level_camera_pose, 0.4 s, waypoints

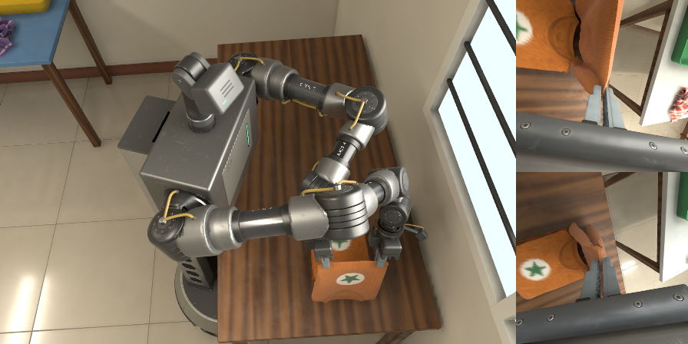R 295 1164 419, -6 94 -34, 2 -34 -94, 5. L 143 1164 418, 15 93 -34, -5 -33 -94, 5. Base. Camera 1427, -4 85 53, 100 4 0
R574791355494594466502466406005 L536791354515593466495467406005 B500500500

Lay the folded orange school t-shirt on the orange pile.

R574807380494594467503467406006 L536807380515593466495467406006
